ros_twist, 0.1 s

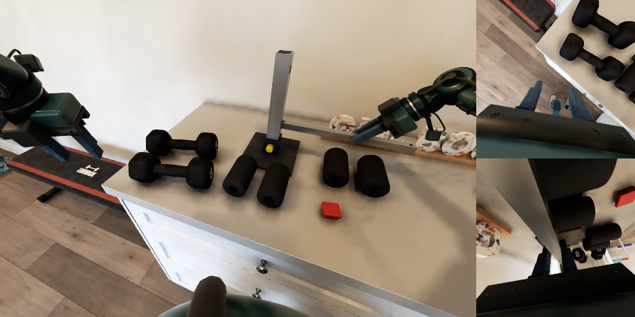R 539 -407 132, 31 57 -76, -88 47 -1, 20. L 441 257 209, 28 0 -96, 0 -100 0, 51. Base. Head -7 40. Camera 114 -10 441, 76 -9 -64, -12 -99 0

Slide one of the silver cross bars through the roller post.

right_twist: {linear: {x: 0.016, y: 0.034, z: -0.001}, angular: {x: 0.00, y: 0.00, z: 0.00}}
right_gripper: {position: 0.000}
left_twist: {linear: {x: 0.000, y: 0.000, z: 0.000}, angular: {x: 0.00, y: 0.00, z: 0.00}}
left_gripper: {position: 0.051}
cmd_vel: {linear: {x: 0.000, y: 0.000}, angular: {z: 0.00}}
head: {pan: 0.00, tilt: 0.00}
